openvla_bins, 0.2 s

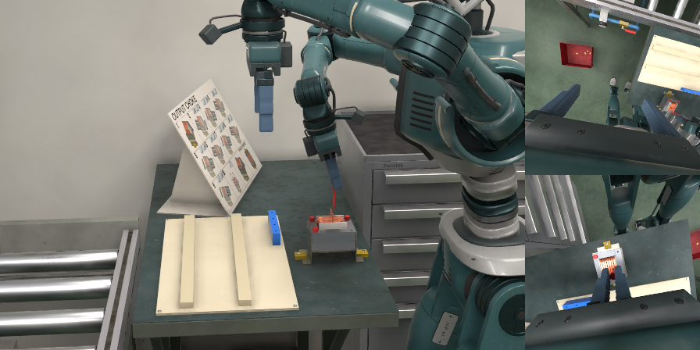R 160 15 1896, 28 90 33, 7 32 -94, 10. L 2 -97 1394, 1 95 31, -7 -31 95, 110. Base. Camera 788, -1 -95 -31

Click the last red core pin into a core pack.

147 142 123 128 128 128 0 128 128 128 128 128 128 255 128 128 128
